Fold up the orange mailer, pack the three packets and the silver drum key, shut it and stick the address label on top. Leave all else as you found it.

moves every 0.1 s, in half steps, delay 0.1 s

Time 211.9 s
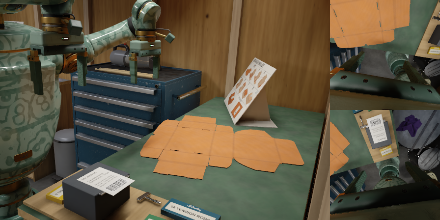C517 R444543419500600500445500416110e392495368 L488552495500600500445500416110e472509564

hold
R497492501 L497492501
R496478502e493476507 L497478501e500488500
R496460502e486456513 L496460502498500499500e500476500
R496448502498500499500e484444516 L496448502e497464501
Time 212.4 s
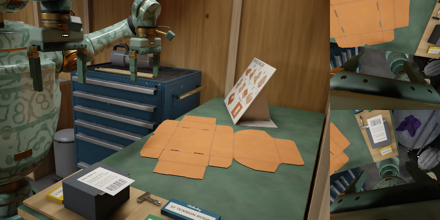C517 R444539419500600500445500416110e391490370 L487547495501600500445500416110e471506564

R496450502e486448513 L496450502e497460498
R500450500e486450513 L500452500e498458496
R501458498e490454510 L501458498e498460496
R501464498e492458509 L501464498e499462497
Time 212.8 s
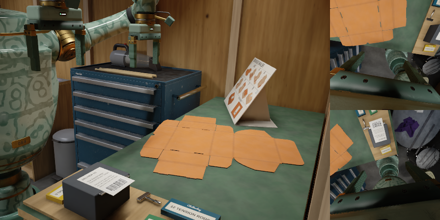C517 R443528419500600499445499416110e388479372 L487537496501600500445500416110e471498564

R501476498e494466505 L501476498e499470497
L501490498502500501500e502486497
R501500498502500501500
hold
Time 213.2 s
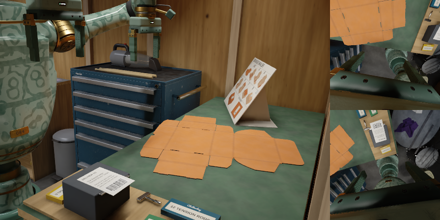C517 R444526419499600499445499416110e388475373 L487534495500600500445500416110e471494563

hold
hold
B500501501
B501505503
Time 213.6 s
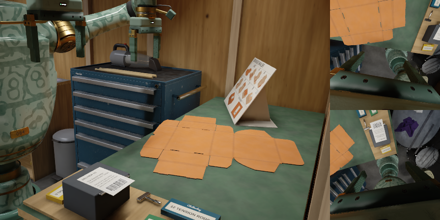C517 R444526419499600500446500416110e388475373 L487534496500600500445501416110e471494564

B502513508
B503522513
B504530518
B506537522
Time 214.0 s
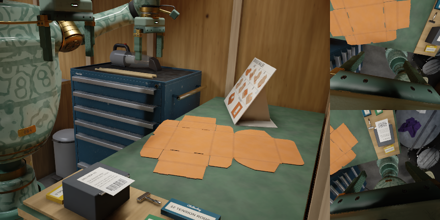C517 R451526428500600500448500414110e397475380 L492534506500600501448501414110e474494574

B507543526
B507549530
B507554533
B507557534
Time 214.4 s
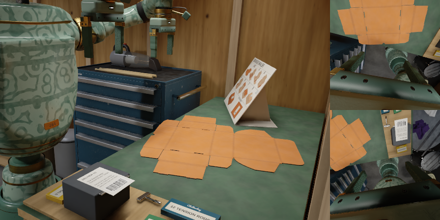C517 R469526451499600500456500410110e418475399 L503534532500600501456501410110e478494598

B508561536
B508561536
B508560536
R497498501 L497498501 B508559536
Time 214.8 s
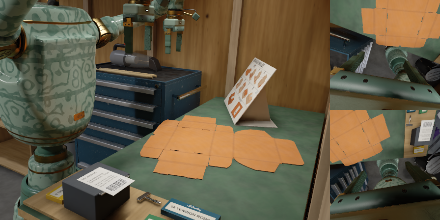C517 R488526483499600500466499406110e443475425 L513534567500600500466500406110e482494630

B508555534
B507552531
B506546527
B506540524
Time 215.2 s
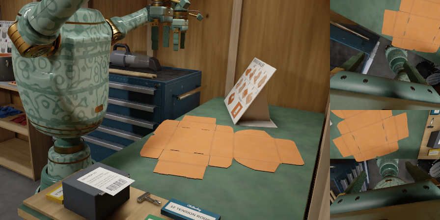C517 R501526512499600499474499403110e462475450 L519534598500600500474500403110e482494657

B505533520
B504526515
B503518511
B501508506
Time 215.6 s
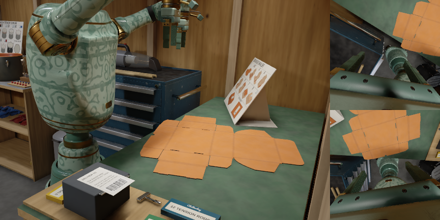C517 R507525527499600499479499402110e471475464 L521534614500600500479500402110e481494671

hold
hold
hold
hold
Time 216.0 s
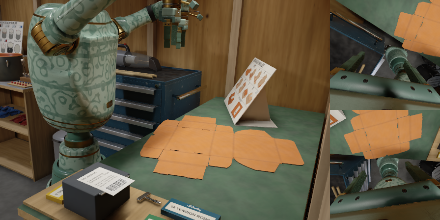C517 R507525527500600500479500402110e472475464 L520534614500600501479501402110e481494672

hold
hold
hold
hold
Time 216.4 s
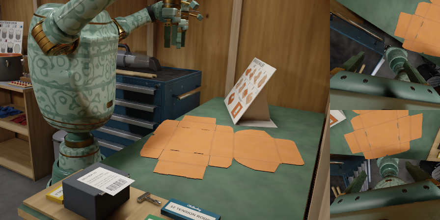C517 R507525527500600500479500402110e472475464 L521534614500600500479500402110e480494672

R498500506503502502500
R496502509508506503500
R494504515514510505500e500506493
R492506521517514507500e498504492
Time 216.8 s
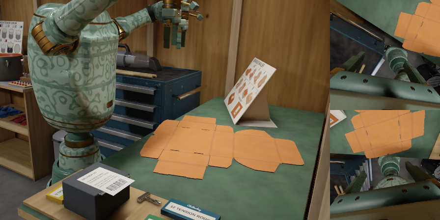C517 R507526529497600505476504403110e472476463 L521534614500600500479500402110e480494672

R489504529522518510500e499508487
R488502535529522515500e503514485
R486500541532528520500e503518482
R486494549537534523500e504520483
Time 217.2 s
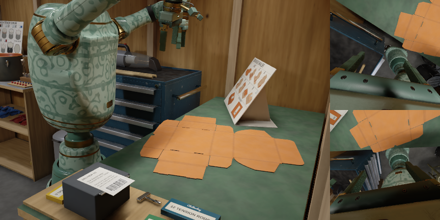C517 R504527537489596525459518411110e472479461 L521534614500600500479500402110e480494672

R490486554541540529500e502522480
R492476558544546535500e503526478
R496466558546550542500e501528474
R506454558551556550500e501530474
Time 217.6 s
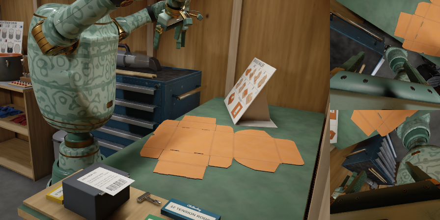C517 R503522549481580557427527437110e473483457 L521534614500600500479500402110e480494672

R517444553553562561500e499530473
R532434544555568572500e497534469
R552426531555570579500e496536468
R571426513556572588500e499542470
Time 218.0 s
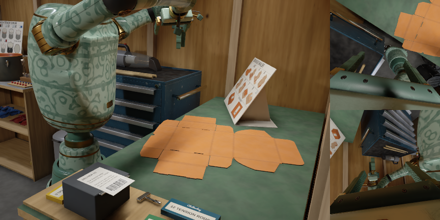C517 R509509558486543589401497485110e472489451 L521534614500600500479500402110e481494672

R589430494558574596500e496544468
R607444472559574604500e493544468
R622462446563574612500e491544467
R630488425564572615500
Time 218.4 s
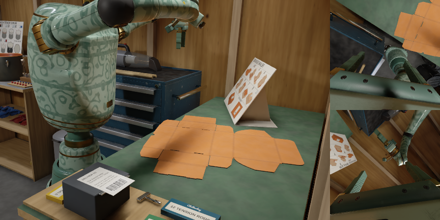C517 R531497554521504598433428517110e471497445 L521534614500600500479500402110e480494672

R632522404565570620500
R626552385567570624500
R608588376568570623500
R585618371568572623500
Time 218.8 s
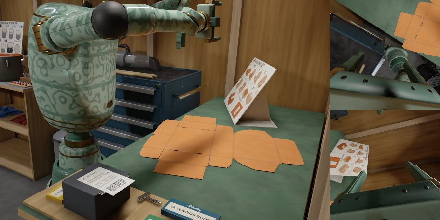C517 R557507532565502576518403487110e468505439 L521534614500600500479500402110e480494672

R557644369567572622500
R530658365561574615500
R506654358549576602500e475538473
R483638352531574585500e472536473
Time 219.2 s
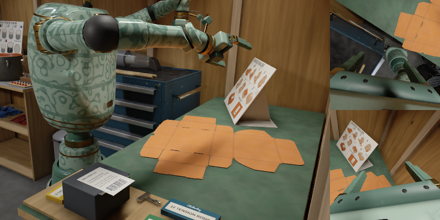C517 R565538504581539543558457431110e464513434 L521534614500600500479500402110e480494672

R463626353520570577500e471528475
R445612362514564571500e472520478
R429602378512558567500e473520479
R417590391510552563500e472518481
